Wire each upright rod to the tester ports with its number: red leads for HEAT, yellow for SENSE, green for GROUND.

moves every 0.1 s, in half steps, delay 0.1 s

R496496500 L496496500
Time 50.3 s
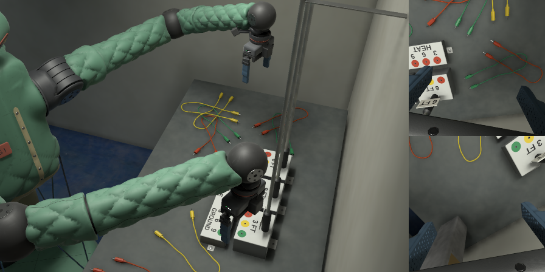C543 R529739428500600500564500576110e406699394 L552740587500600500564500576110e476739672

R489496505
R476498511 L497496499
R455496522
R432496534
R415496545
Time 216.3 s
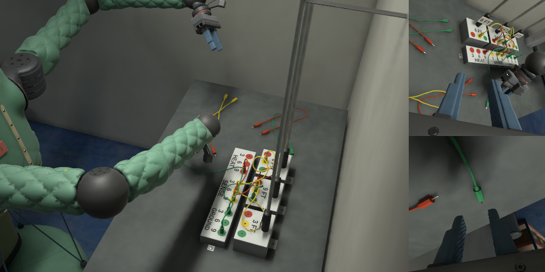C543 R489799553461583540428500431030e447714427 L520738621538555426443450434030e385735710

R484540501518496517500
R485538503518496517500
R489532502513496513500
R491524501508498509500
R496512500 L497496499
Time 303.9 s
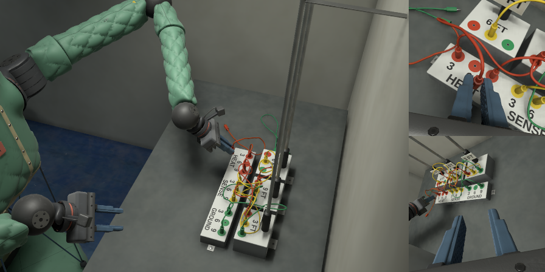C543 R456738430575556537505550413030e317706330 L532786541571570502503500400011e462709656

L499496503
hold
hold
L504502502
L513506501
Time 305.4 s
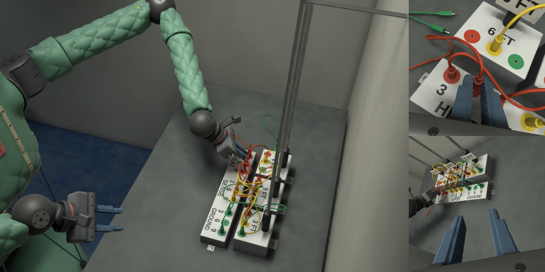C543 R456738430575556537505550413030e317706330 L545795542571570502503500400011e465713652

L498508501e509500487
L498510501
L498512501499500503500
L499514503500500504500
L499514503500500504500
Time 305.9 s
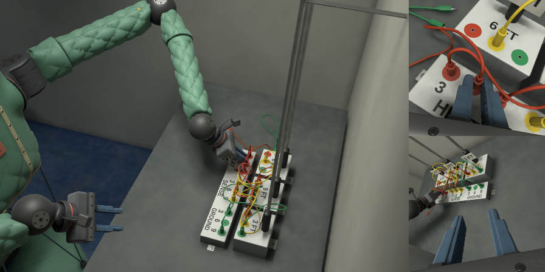C543 R456738430575556537505550413030e317706330 L545799542570571502503500400011e466713651

L499518503500500504500
L499518503499500506500
L499526503500500507500
hold
hold
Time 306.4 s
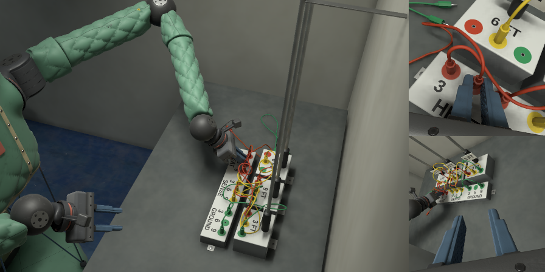C543 R456737430575555537505550414030e317706331 L545800542570572502503500400011e467714651

hold
hold
L499516503499500506500
L499506503499500503500
L499500503500502500500e502496496
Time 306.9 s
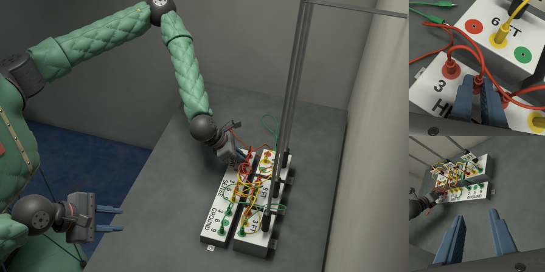C543 R456738430575556537505550414030e318706331 L545800542570572502503500400011e466714651

L499494503
hold
hold
hold
hold
L499496503499498498511
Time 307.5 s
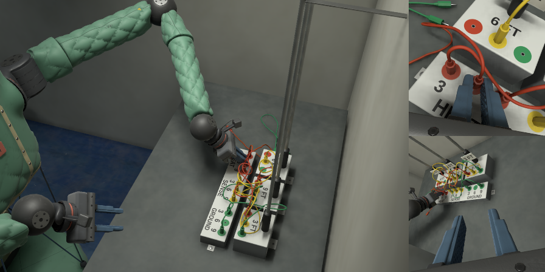C543 R456737430575556537505550413030e317706330 L545800542569572502503500400011e466713651

hold
hold
hold
L496498500
L493492500
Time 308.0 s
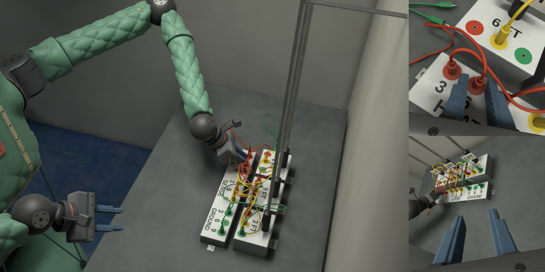C543 R456737430575556537505550413030e317706330 L545799542570572502503499400022e466714652

L487486501
L477474501
L466464498
L457454499496498500500e489484512
L450448499491494504500e485482517
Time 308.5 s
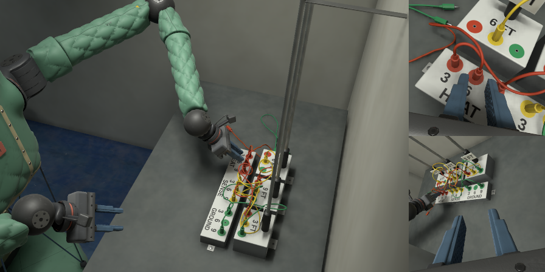C543 R456737430575556537505550413030e317706330 L538792542570572501504498400022e463711655

L448442500484490505500e482488521
L452442500478486507508e482494521
L455436500472482508500e479494523
L461438502470480509500e479496523
L468438502472480511500e481496522
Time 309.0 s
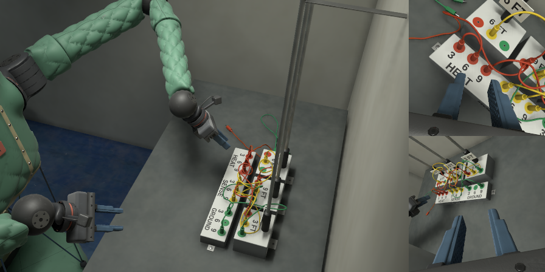C543 R456738430575556537505550413030e317706330 L525776541565576495519477404030e456708663

L476442503470478512500e482498521
L498454511470478512500e484506520
L518464517473478513500e487508518
L540476525473478513500e491512513
L555484531472476516500e495516510
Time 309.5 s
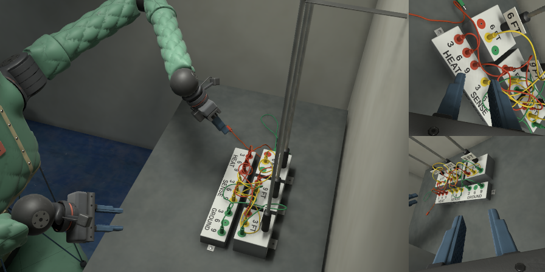C543 R456737430575556537505550413030e317706331 L527765545558581486542457420030e450710670

L563488531474476515500e500516504
L565490532474476515500e503512501
L568490535474476515500e505510497
L567490533475476516500e507508496
L567490533475476516500e512508490
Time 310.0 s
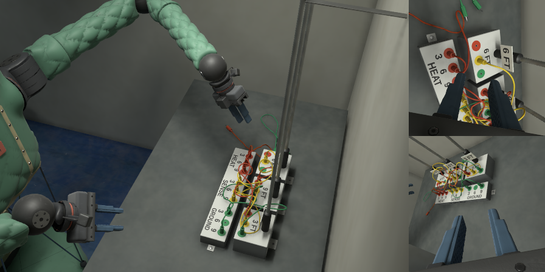C543 R456737430575556537505550413030e317706330 L546762553549584478565448445030e449713672

L568490532478476517500
L567490531478476517500
L564492530478476517500
L560500530479474518500
L556508528480474520500
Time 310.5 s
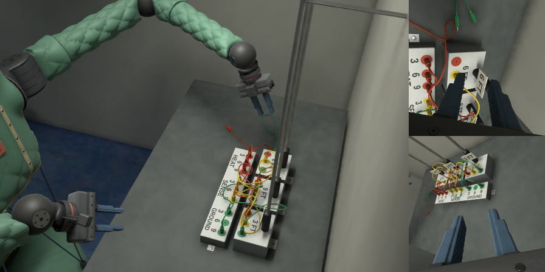C543 R456737430575556537505550413030e317706330 L564762562540587470584452474030e453715669

L548524524480474520500
L542538521480474520500e524514475
L534552516480474520500
L528560513481474522500
L525566513484474522500
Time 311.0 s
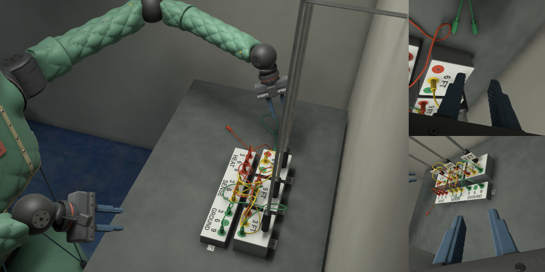C543 R456737430575556537505550413030e317706330 L576774567530587462595469504030e457720665

L525564513484476522500
L522566512484476522500
L521562510486476523500
L514552507490478521500
L508540505491482515500
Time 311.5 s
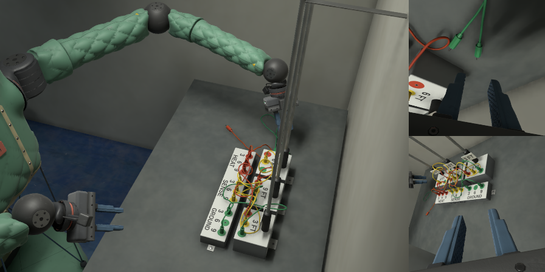C543 R456737430575556537505550413030e317706330 L582792570520587455596493529030e463728659

L504526502493488512500e516510478
L500516500495492508500e514510481
Le510510486
hold
L498496501
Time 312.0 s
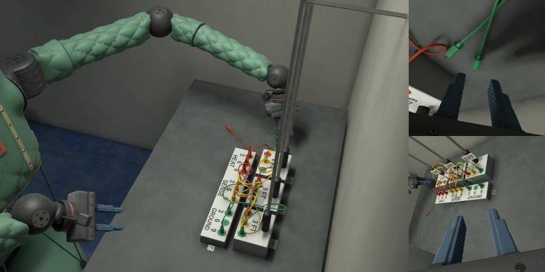C543 R456738430575556537505550413030e317706330 L583797571518586453594500535030e464730658

L498496501500500500500
hold
L500502496496500498500
L499508491491500497500
L501520487485502495500
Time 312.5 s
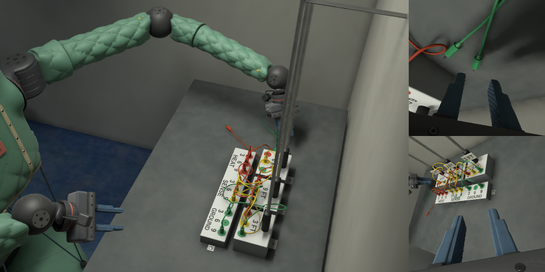C543 R456737430575556537505550413030e317706330 L583798570519585450594500535030e463731659

L504530483480502494500
L504536483477502491500
L502536484477502491500
L502528489481502493500
L500522493488500496500
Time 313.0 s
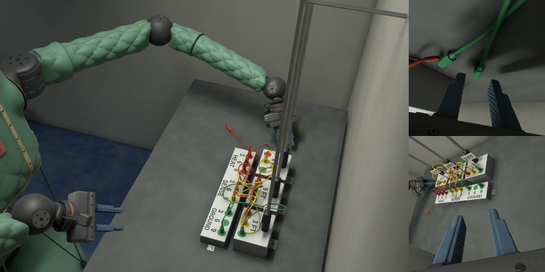C543 R456737430575556537505550413030e317706330 L585808566523573435594500533030e462742660

L500512496
L498504497499500498500
L498498497
L497498499
L497498499500500500470
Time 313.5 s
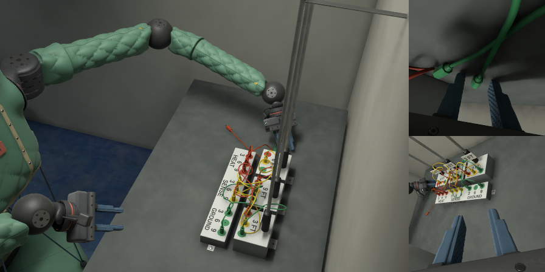C543 R456737430575556537505550413030e317706330 L585810565524571433594500533030e462744660

hold
hold
hold
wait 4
L497494499
hold
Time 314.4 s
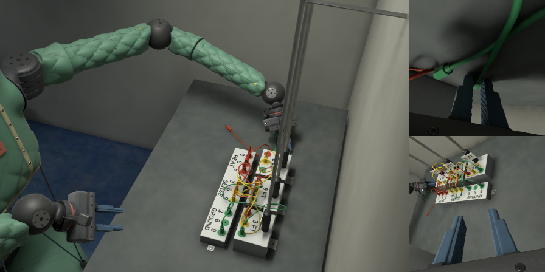C543 R456737430575556537505550413030e317706330 L585810565523571433594500533011e462744660

hold
hold
L499488498
L497478499
L497464499501502497500
L497450502503504493500
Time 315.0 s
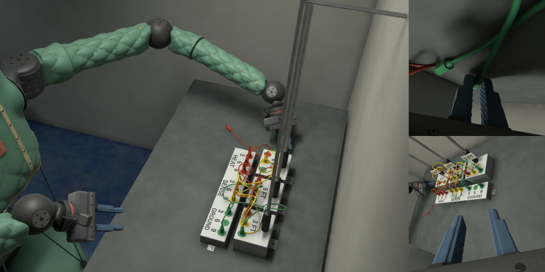C543 R456737430575556537505550413030e317706330 L585808565524571433594500533011e462743661

L494434509505506490500
L491422515506508487500
Re510496501 L488414526507512486500e490468514
L484410539508514483500
L481404548510514482500
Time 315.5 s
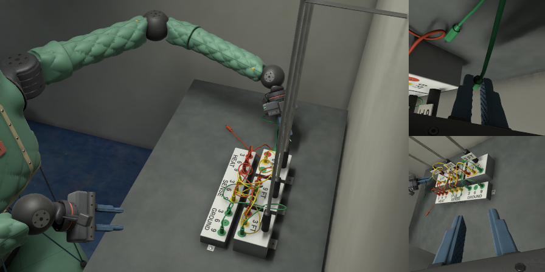C543 R456737430575556537505550413030e317706331 L582786571527571435596485524011e456734667

L480404553511514481500
L477406550511514481500
L476410548510512482500
L475416540509512485500
L477428527509510487500
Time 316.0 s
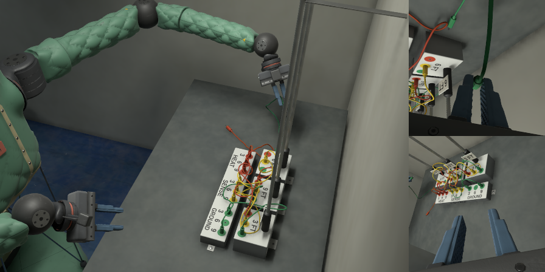C543 R456737430575556537505550413030e317706331 L577764584532572439594468511011e447728677

L482446516506508491500
L487464509503506493500
L492480503502502496500
L496492500
hold
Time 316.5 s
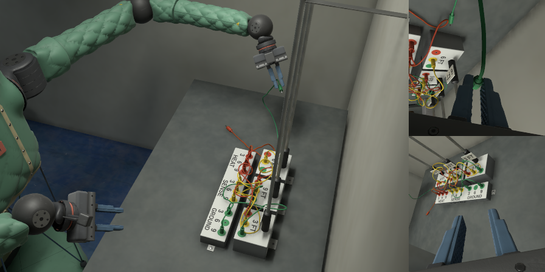C543 R456737430575556537505550413030e317705331 L574754587533573440592462505011e444727679

hold
hold
hold
L491484501501502497500e502488496
L485468503503504493500e500490500
L475448506506506491500e495490503
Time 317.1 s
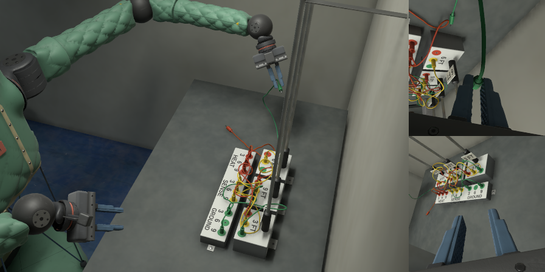C543 R456738430575556537505550413030e317705330 L573752588534573440592461504011e443726680

L466434506510510489500
L458416505510512486500
L452402502511514484500
L447398503513514482500
L446398501513514482500
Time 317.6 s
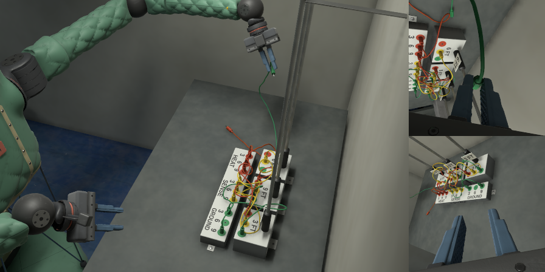C543 R456737430575556537505550413030e317706331 L563732590537573443586449490011e437722685

L449400502513514482500e491476504
L449402502514514484500e494476502
L445408495514514484500e496480500
L442420487514514484500e494478499
L439438475514514484500
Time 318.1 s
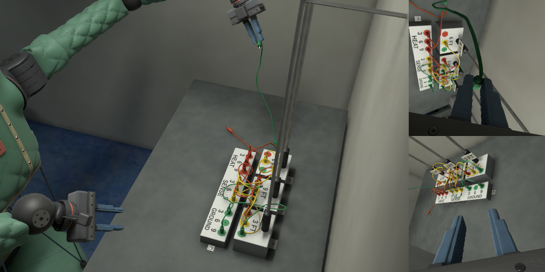C543 R456737430575556537505550413030e317706331 L549706590542574447574439473011e432716687

L432454461514514484500
L425472446514514484500
L420490435515514486500
L417500427515516486500
L416502425515516486500
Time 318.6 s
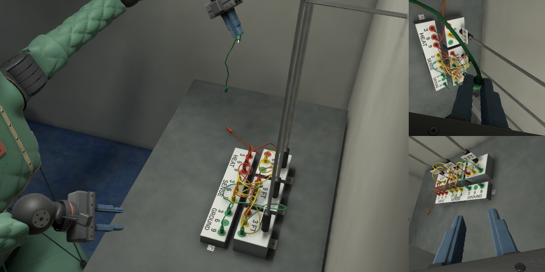C543 R456737430575556537505550413030e317706331 L530699576546574452560434455011e431714688

L416504425515514486500e509484492
L416502425515514486500e513478487
L416502425515516486500e517476482
L416506425516516485500
L417502427516514485500
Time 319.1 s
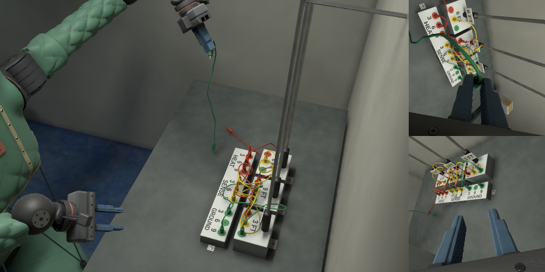C543 R456738430575556537505550413030e317706331 L507701556550574456543434438011e433709685

L417504427516514488500
L417508427516516488500
L427514430516514488500e534466464
L437530436516514488500e532464461
L448544441517514489500
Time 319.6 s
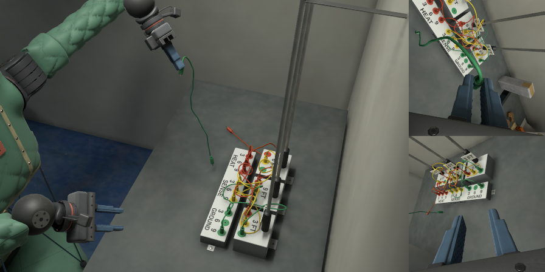C543 R456737430575556537505550413030e317705331 L487704536555574460525440424011e441700676

L463562446519514488500
L481576448517514486500
L498584449516514488500e546502454
L511586450517514489500e549502447
L521580448517514489500e553506442
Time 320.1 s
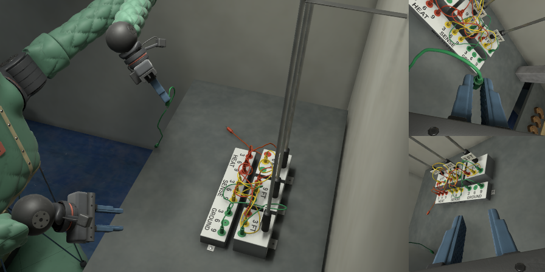C543 R456738430575556537505550413030e317705331 L481724521558573465508452413011e452698664

L531578445517514489500e556510436
L537578443519514488500e557512430
L539578442519514488500e557514426
L539578442519514488500e554514425
L538576445517514489500e550518425
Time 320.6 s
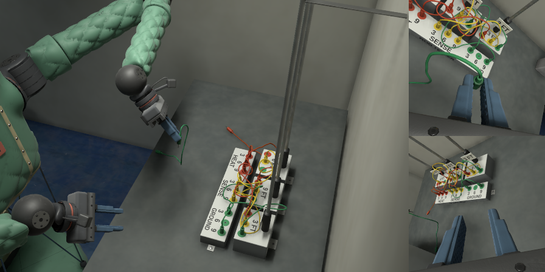C543 R456738430575556537505550413030e317706331 L491747505561573470492468406011e467701645

L538576445517514489500e547520422
L540576444519514488500e546518416
L539576446519514488500e542522418
L538574452518514491500e537526424
L537570462516512492500e530526436
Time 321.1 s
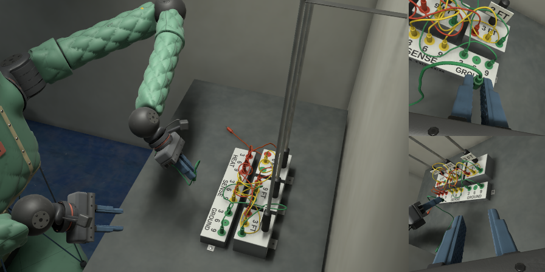C543 R456738430575556537505550414030e317705331 L502769489565572475477487404011e478705624

L534562471515510493500e525526446
L527548483510508494500e518522458
L522538490508506495500
L512526497
L509514499
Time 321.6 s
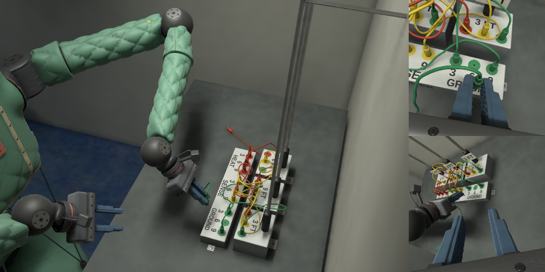C543 R456738430575556537505550413030e317705331 L510784482567571478469500405011e482710615

hold
hold
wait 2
L499498503
L500498504
hold
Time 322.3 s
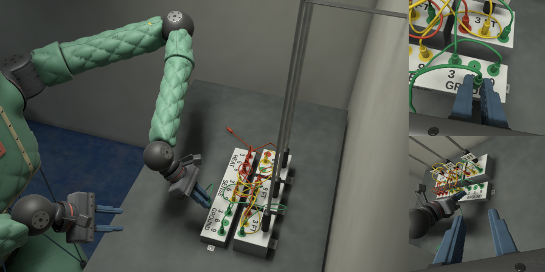C543 R456738430575556537505550414030e317705331 L511786482567571478469500405011e482711615

hold
hold
L504502500
L515508497
L526514493
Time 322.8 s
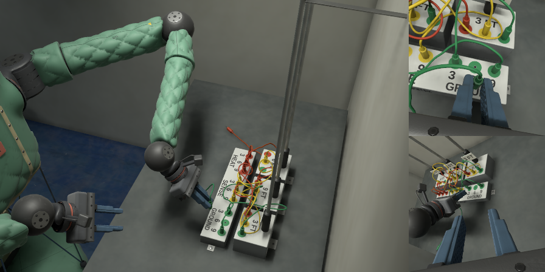C543 R456738430575556537505550414030e317705331 L513787482567571478469500405011e483712615

L534518490e508514476
L537520491501500497500
L537520491
L528520492
L518516495
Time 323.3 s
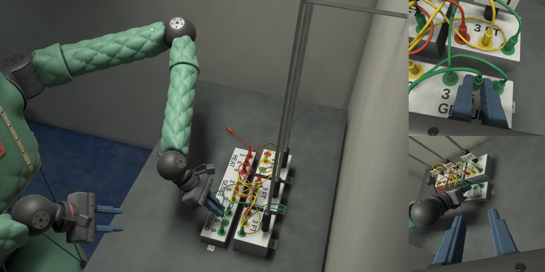C543 R456738430575556537505550414030e317705331 L523794478568570478469501405011e484715611

L507510500
L501506502
L499506503
L499508503
L498510501e504506488
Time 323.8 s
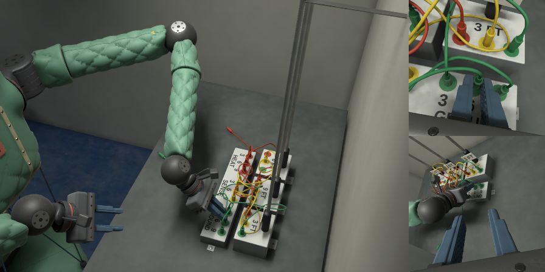C543 R456738430575556537505550414030e317705331 L524797478568570478469501405011e485718611

L498510501
L498512501
L499516503499500503500
L499516503500500504500
L499516503502500506500
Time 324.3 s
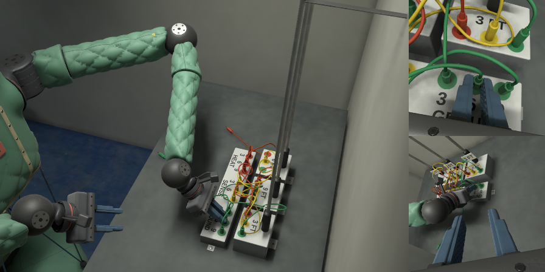C543 R456737430575556537505550414030e317705331 L524799478567571478469500405011e485719610

L499522503
L501528502502502506500
L501530502503502508500
hold
hold
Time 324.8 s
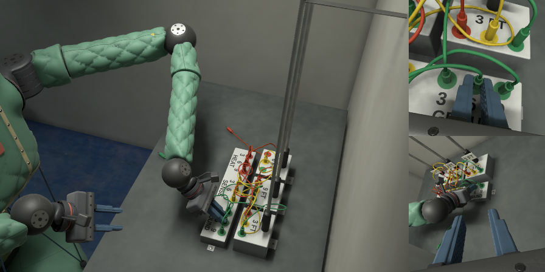C543 R456737430575556537505550413030e318705331 L524800478567571478468500405012e485720610

L499516503502500503500
L499502503501500502500e502498492
L499494503500500500500e501492490
L497490502e501498494
Le502502492
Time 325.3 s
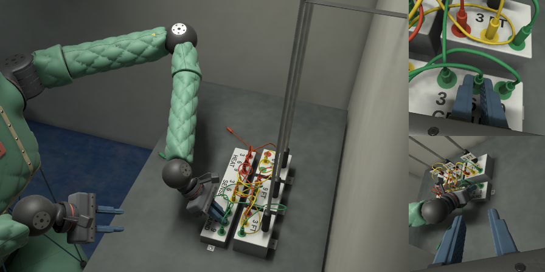C543 R456738430574556537505550414030e317706331 L524800478567571478468500405011e485719610

L497492502499500498500
hold
hold
hold
L498496501500500500512
hold
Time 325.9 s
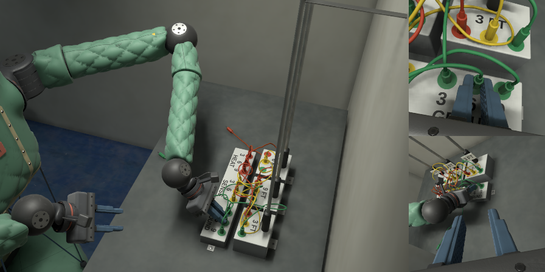C543 R456737430575556537505550414030e317706331 L524800478567571478468500405011e485718610

hold
hold
L496494505
L490488506
L479478509
L467466512
